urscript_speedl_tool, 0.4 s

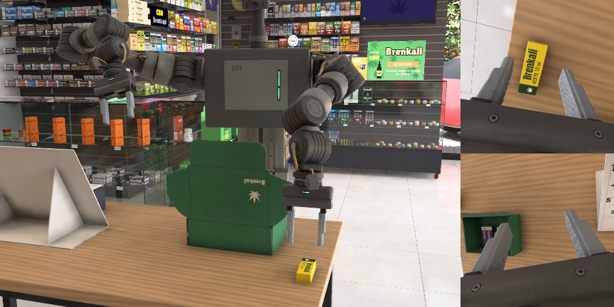R -311 150 1375, 15 85 -51, -95 27 17, 65. L 166 398 1072, -6 98 -20, -96 0 29, 56. Base. Camera 494, 0 18 98, 100 1 0

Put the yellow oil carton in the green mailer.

speedl(in_tool([0.000, 0.000, 0.000, 0.00, 0.00, 0.00]), a=5) # right
rq_move(105) # right
speedl(in_tool([-0.080, 0.000, 0.138, 0.00, 0.00, 0.00]), a=5) # left
rq_move(126) # left
set_base([0.000, 0.000, 0.000])
